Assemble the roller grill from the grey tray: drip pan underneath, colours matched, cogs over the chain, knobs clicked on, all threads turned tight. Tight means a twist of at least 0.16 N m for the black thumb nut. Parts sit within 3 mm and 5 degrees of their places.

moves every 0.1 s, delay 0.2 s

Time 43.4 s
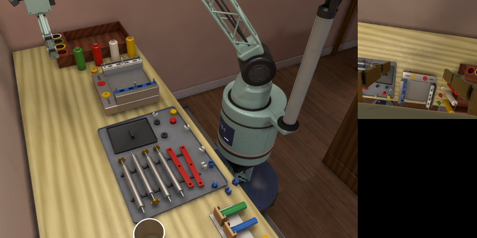C544 R372659521500600500457500590176e487545520

hold
B500499502
B500495506
B500489512
B500483519
B500478525
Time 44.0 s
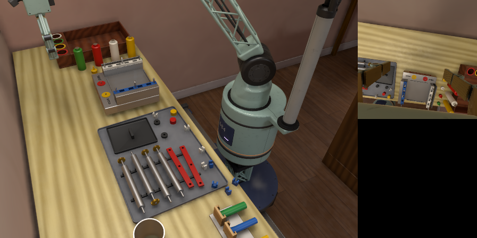C544 R372659519500600500456500590176e486545520

B499473531
B498467536
B498462542
B496457547
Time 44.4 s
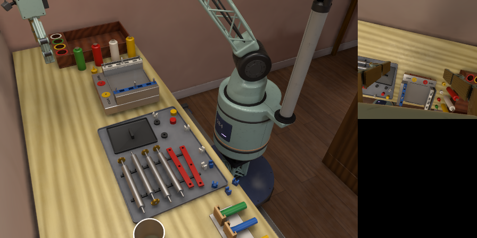C544 R369659511500600500449500586176e483545521

B493452552
B491447556
B488443560
B485440563
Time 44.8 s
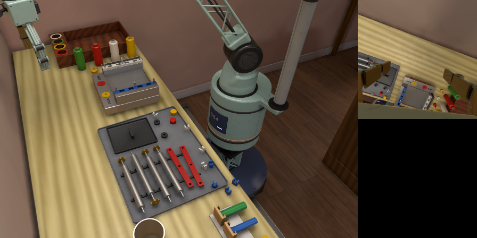C544 R366659498500600500437500578176e478545523

B481437566
B477434569
B473433570
B468434572
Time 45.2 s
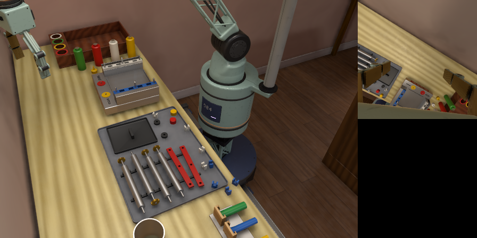C544 R367659483500600501424500565176e472545528

B464435573
B461436573
B458438572
B455442572
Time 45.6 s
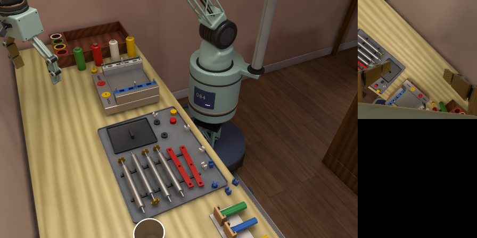C544 R377659472500600501412499547176e470545537

B453447571
B453451569
B453455566
B453460563
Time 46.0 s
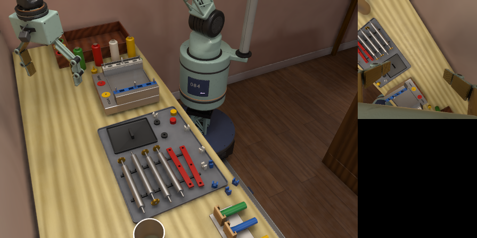C544 R396659466500600501404500527176e471545549

B454465560
B457471555
B460475551
B464479547
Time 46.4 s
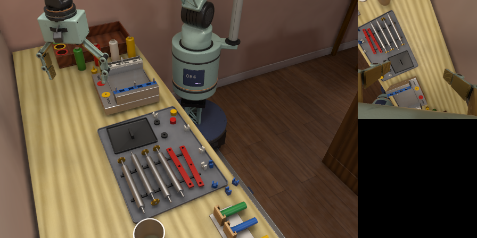C544 R417659466500600501400500509176e475545562

B468483542
B472486536
B476489530
B480492524
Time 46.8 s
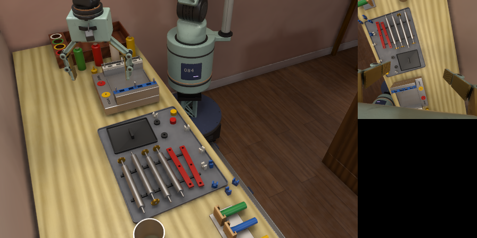C544 R436659468499600500400499496176e480545572

B486495519
B491497513
B496498506
hold
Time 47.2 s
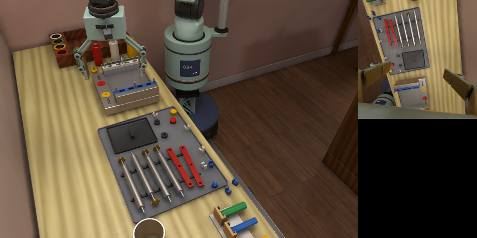C544 R446659471500600500401500489176e484545578

hold
hold
hold
hold
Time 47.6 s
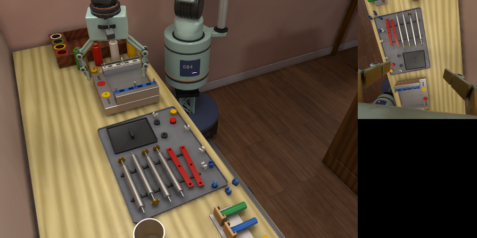C544 R446659471500600500401500488176e484545579

R500507501500500500460
R501516503500499500460
R502529504500497500460
R503538506500495500460
R503548507500494500460
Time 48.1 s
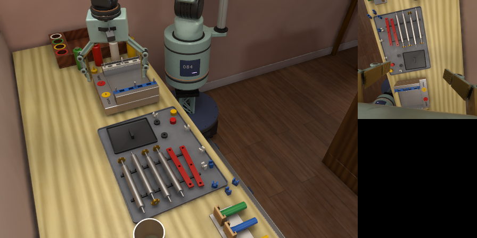C544 R446662471500600500401500488172e484545578

R503553508499493500460
R503556508499493500460
R503556509500493500460
R504555509500493500460
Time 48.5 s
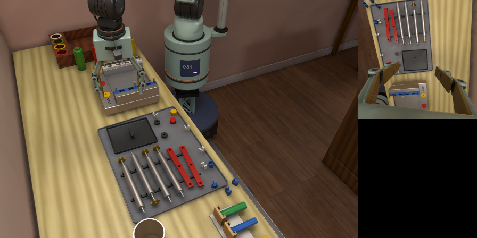C544 R448681474500600500402500479122e483547575

R504555509499493500460
R503552508499493500460
R503548508499494500461
R502540505500495501500
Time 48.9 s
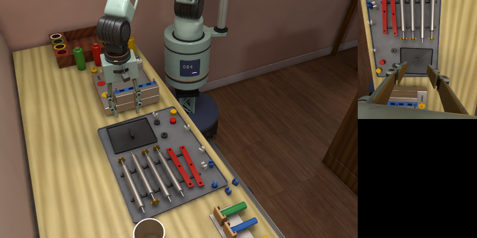C544 R449706478500600500405501469065e481553569

R501531504500496501500
R501521501
R500513501
R500506500499500500500
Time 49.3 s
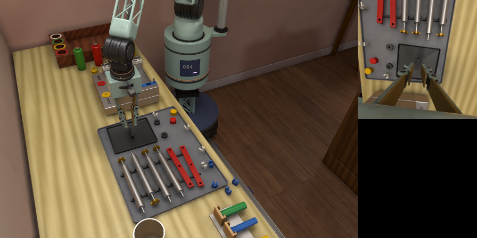C544 R450723480500600501408500462026e479559562

hold
hold
hold
hold
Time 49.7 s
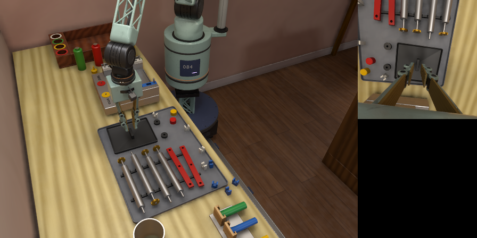C544 R450727481500600500408500461026e478561561

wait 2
R500506500
R500513499
R499519499
R499520500
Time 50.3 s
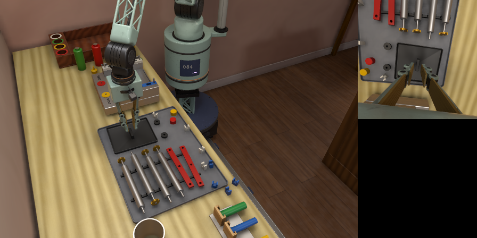C544 R450728481500600500408500461026e478561561

R500517501
R500512500
R500504500
R500501500
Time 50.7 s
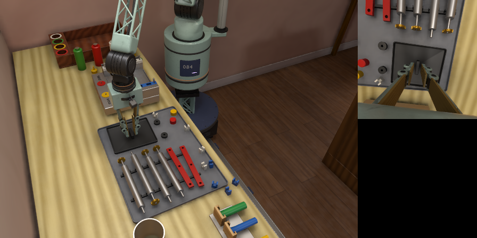C544 R450736480500600500408500461026e477565557

hold
R500500500500500500474
hold
hold
hold
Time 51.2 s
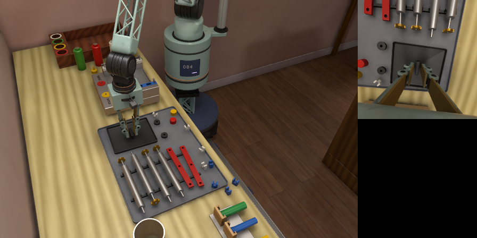C544 R450737480500600500408500461026e476566556

hold
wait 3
R500493500
R500484500
R500471500
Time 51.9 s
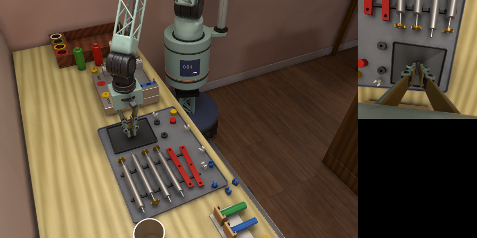C544 R450737480500600500408500461011e476566556

R500461500
R500451502
R499446504
R498447512
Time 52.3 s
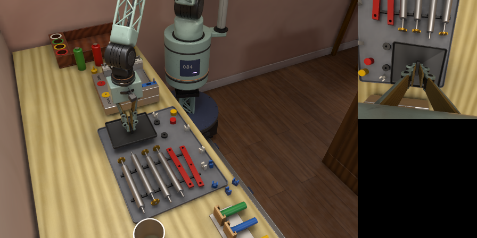C544 R450726480500600500408500461011e478560562

R497452523
R495462536
R493471546
R492483552
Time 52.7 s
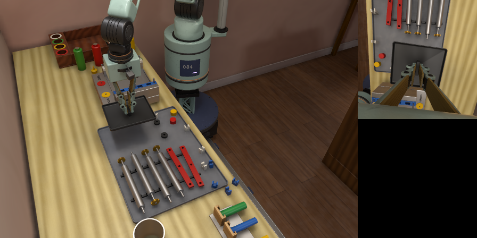C544 R449704486500600499408499461011e482548575

R492489555502499499500
R492493556
R492492557
R492492556
